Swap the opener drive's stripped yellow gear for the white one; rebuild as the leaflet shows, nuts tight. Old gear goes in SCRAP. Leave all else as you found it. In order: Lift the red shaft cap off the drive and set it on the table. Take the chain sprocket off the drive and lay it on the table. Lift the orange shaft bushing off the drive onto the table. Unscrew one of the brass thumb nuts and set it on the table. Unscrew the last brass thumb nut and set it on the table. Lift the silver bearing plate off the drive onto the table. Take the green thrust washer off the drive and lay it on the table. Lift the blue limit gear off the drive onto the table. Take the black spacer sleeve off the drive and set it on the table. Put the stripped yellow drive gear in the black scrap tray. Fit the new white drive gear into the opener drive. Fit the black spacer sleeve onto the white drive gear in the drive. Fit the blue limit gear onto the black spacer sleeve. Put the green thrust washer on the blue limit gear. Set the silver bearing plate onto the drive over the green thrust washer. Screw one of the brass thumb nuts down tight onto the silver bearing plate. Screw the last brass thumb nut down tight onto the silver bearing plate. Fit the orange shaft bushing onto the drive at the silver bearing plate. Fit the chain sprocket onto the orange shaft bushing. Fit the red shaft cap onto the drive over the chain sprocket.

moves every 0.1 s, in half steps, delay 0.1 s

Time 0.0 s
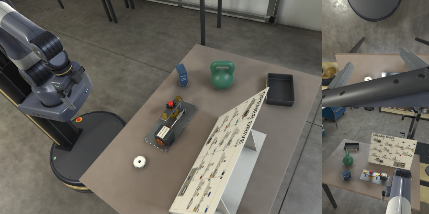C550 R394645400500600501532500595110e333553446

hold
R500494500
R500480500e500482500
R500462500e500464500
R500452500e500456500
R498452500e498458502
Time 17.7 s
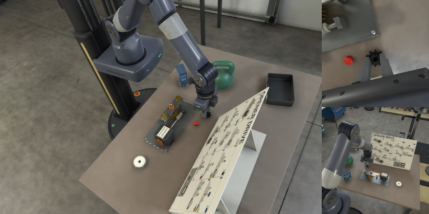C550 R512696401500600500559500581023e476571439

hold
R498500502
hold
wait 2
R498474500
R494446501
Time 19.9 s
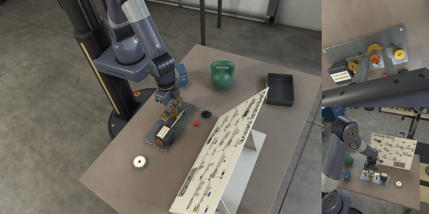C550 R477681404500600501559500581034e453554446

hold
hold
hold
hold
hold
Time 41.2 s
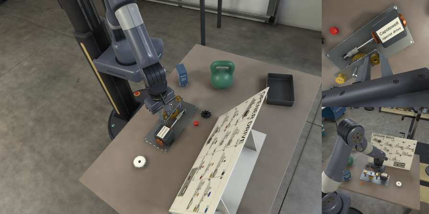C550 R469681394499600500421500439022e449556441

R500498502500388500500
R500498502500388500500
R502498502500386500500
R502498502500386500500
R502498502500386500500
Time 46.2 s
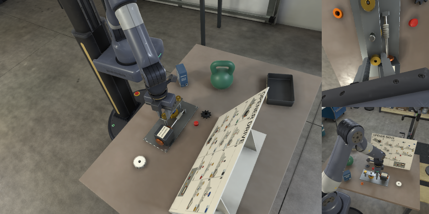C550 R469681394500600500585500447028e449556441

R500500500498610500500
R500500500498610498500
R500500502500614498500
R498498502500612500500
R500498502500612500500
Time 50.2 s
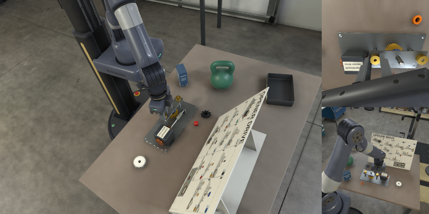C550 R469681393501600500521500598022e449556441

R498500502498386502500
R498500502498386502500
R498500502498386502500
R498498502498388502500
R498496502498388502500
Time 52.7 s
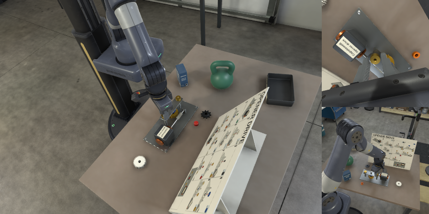C550 R469680394500600500464500593028e449556442

R500498500500612498500
R498500500500612498500
R498500500500612500500
R500500502500610500500
R500500502500612500500
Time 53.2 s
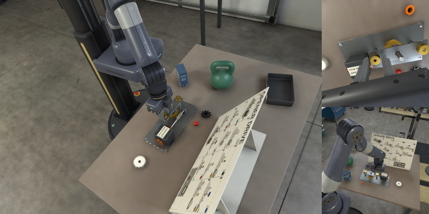C550 R469680394500600500554500584028e449556442

R500500500500614500500
R500500500500612500500
R500500500500612498500
R500498502500612498500
R498498502500612500500
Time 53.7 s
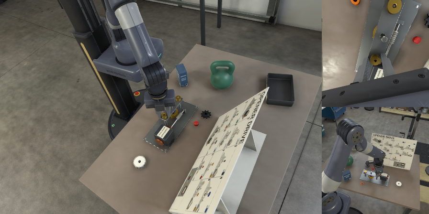C550 R469680394500600500599500486028e449556441

R500500500500610500500
R500500500498612500500
R500500500498612500500
R500500502500614500500
R498500502500612498500
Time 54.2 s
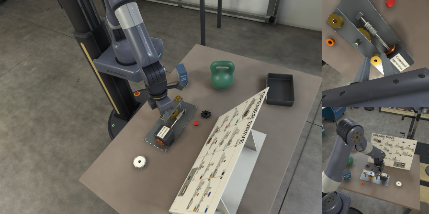C550 R469680394500600500538500407028e449556442

R498500500500612498500
R500500500500612500500
R500500500500612500500
R500500502500604500500
R500498502500568500500
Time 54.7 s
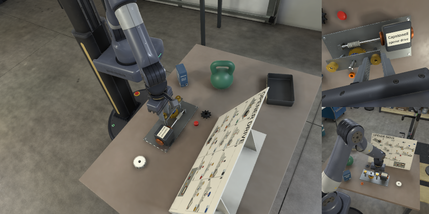C550 R469681394500600500440500420028e449556441

hold
hold
R498500500500500500472
hold
hold
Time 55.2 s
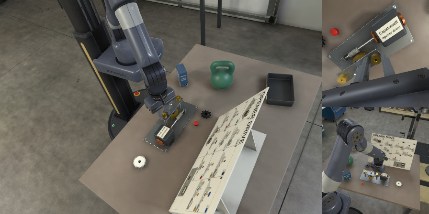C550 R469681394500600500419500442025e449556441

hold
R500500502500492500500
R500500502500460500500
R500500502500422500500
R500500502500406500500
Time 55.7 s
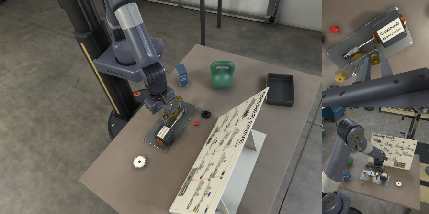C550 R469681394500600500427500432022e449556441

R500500502500402500500
R502500502500400500500
R502500502500402500500
R502500502500402500500
R502500502500402500500
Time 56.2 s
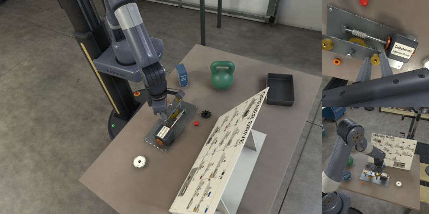C550 R469681393500600500508500400022e449556441

R502500502500400500500
R502500502500402500500
R502500504500402500500
R500498504500402500500
R500498504500402502500
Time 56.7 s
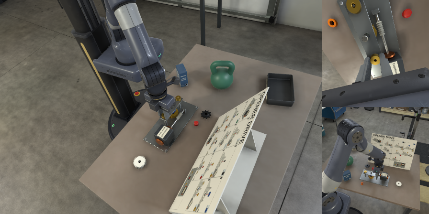C550 R469681393500600500584500445022e449556441

R500496504500400502500
R500494504500400500500
R500492504500408500500
R500492504500440502500
hold
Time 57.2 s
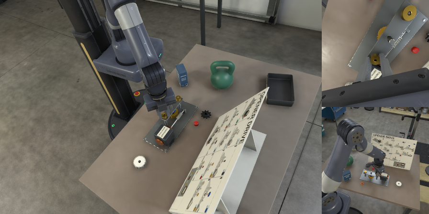C550 R469681393500600500595500531022e449556441

hold
hold
R500494504500454500500
R500496504500408502500
R500498504500390502500
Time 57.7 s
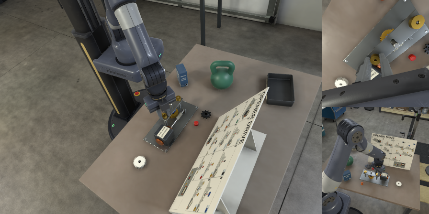C550 R469681393501600500586500551022e449556441

R500498504500388502500
R498500504500386502500
R498500504500386502500
R498500504500386502500
R498500502498388502500
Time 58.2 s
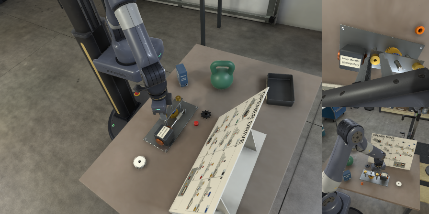C550 R469681394500600501500499600022e449556441

R498500502498388502500
R498498502500386502500
R500498502500390500500
R500496502500390500500
R500494502500388500500
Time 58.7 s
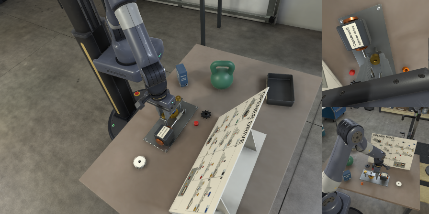C550 R469681394500600500413500550022e449556441

R500492502500396500510
R500492502500434500506
hold
hold
R498500500498508500500
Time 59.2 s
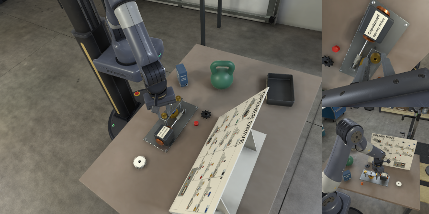C550 R469680394500600501402500481028e449555442

R498500500498546500500
R500500500500588500500
R500500500500610500500
R500500500500612500500
R500500502500612498500
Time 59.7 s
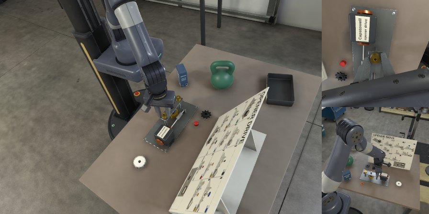C550 R469680394500600500406500535028e449555442

R500500502500612498500
R498498500500614500500
R500498500500614500500
R500500500500612500500
R500500502500612500500
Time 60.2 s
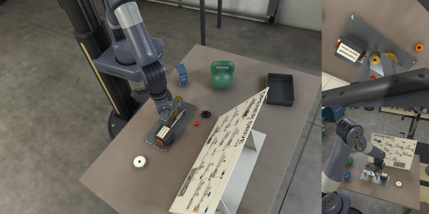C550 R469680394500600500483500599028e449555442

R500500500500612498500
R500500500500614498500
R498500500500612500500
R498500502500614500500
R500500502500612500500
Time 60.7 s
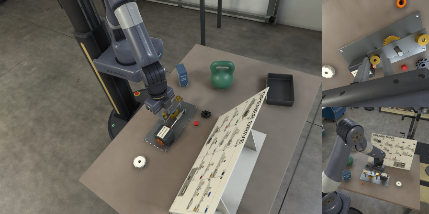C550 R469680394500600500570500572028e449555442

R500500500500610500500
R500500500500612500500
R500500502500614498500
R500498502498612498500
R498498500498612500500
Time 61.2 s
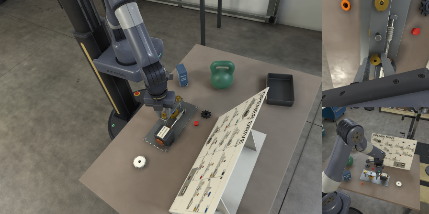C550 R469680394500600501594500466028e449556442

R500500500500612500500
R500500500500614498500
R500500502500612498500
R498500502500612500500
R498500502500614500500
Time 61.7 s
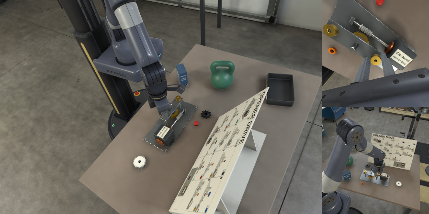C550 R469680394500600500528500404028e449556442

R500500500500612500500
R500500500500610500500
R500500500500604500500
R500498500500566500500
R500498502500524500500
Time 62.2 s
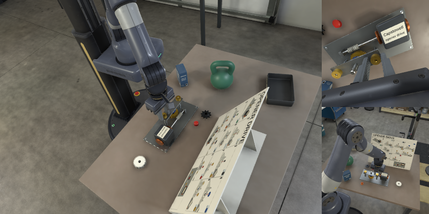C550 R469681394500600500425500434028e449556441

hold
R500500500498500500472
hold
hold
hold
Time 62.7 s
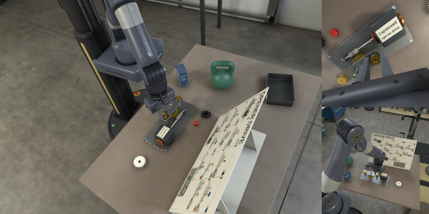C550 R469681394500600500418500442023e449556441

R500498502500496500500
R500498502500486500500
R500496502500478500500
R500494502502484500500
R500492502
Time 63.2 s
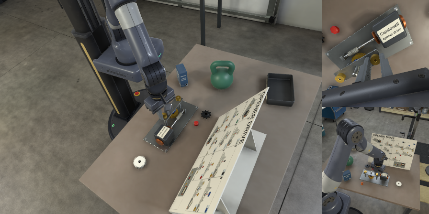C550 R469681394500600500424499435022e449556442

hold
hold
R500494502500454500500
R500496502500410500500
R500496502500394500500
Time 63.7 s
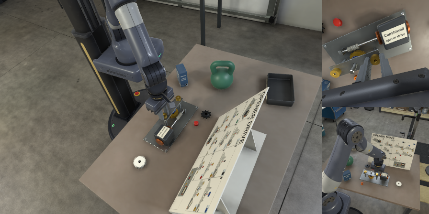C550 R469681394500600500443500418022e449556442

R500498502500394500500
R500498502502392500500
R500498502502392500500
R500498502500392500500
R500498502500392502500
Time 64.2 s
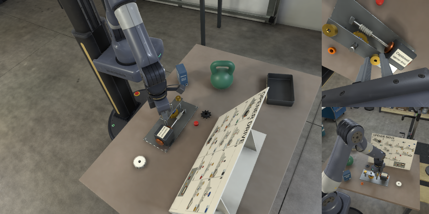C550 R469681393500600500538500408022e449556441

R500498502500392502500
R500498502500392500500
R500498502500392500500
R500496502500392502500
R500494502500392502500
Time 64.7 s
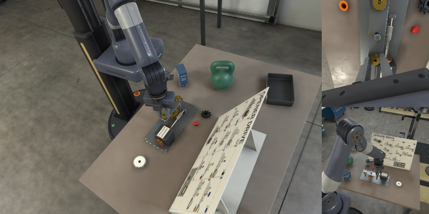C550 R469680394500600500598500482022e449555442

R500494502502398500500
R500496502502438500500
R500498502500476500500
hold
hold
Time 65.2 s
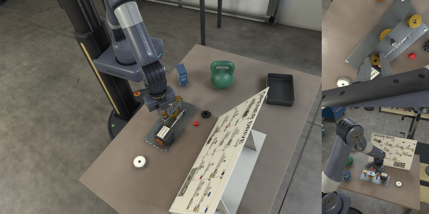C550 R469680394500600500592500540022e449555442

R500486502
R502472500500502500500
R515464492500514500500
R533468480500526500500
R550484472500534500500
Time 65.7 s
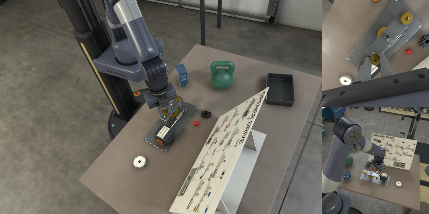C550 R472674392500600500594500533022e448554445

R558504467500534500500
R561518465500536500500
R556528466500536498500
R548542471500536498500
R539554476498536498500
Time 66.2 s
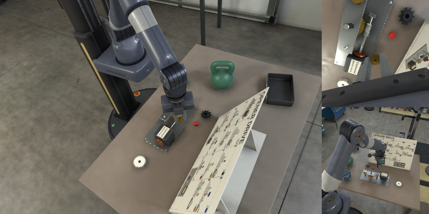C550 R487678383500600501600500501022e457560438

R528564483498536500500
R517566492500534500500
R508560497500524498500
R502548500498514498500
R498528500
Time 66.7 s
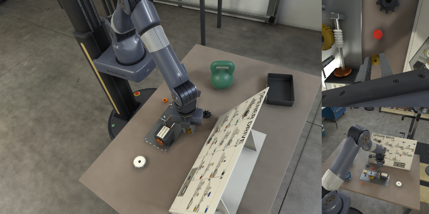C550 R493694380500600501596500473022e464572429

R498514502
R498506502500500500500
R500502502500500500511
hold
hold
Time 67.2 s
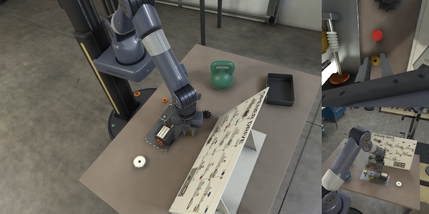C550 R492697380500600500596500471023e465574427

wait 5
R498498500
hold
hold
hold
R498482502
R498464502500502500503
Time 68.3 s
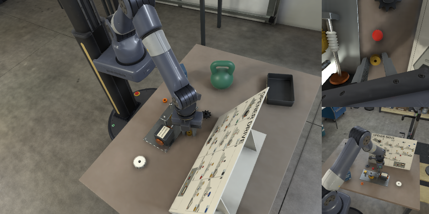C550 R492697380500600500596500471033e465575427

R497446506500514500500
R497438512500528500500
R495438522500534500500
R492444533500534500500
R489452545500534500500
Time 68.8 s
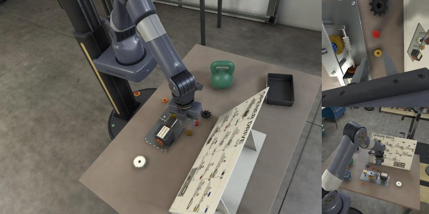C550 R492683383500600500588500453036e462566434

R488460553500534500500
R487468559502534500500
R486476563502534500500
R486484565500532500500
R486490567500534500500
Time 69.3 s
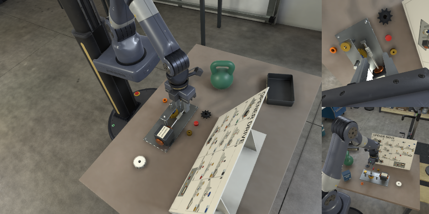C550 R488674398500600500569500427036e457555446

R484494567500534500500
R484500563500532500500
R488510551502528500500
R492518531502522498500
R496514516500512498500
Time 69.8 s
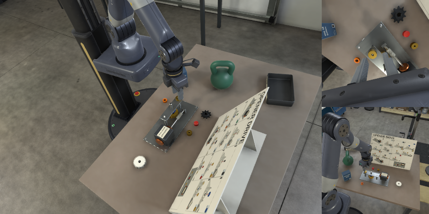C550 R485675414500600500545500411036e454550455

R499504506500504500500
hold
hold
hold
hold
R498520500
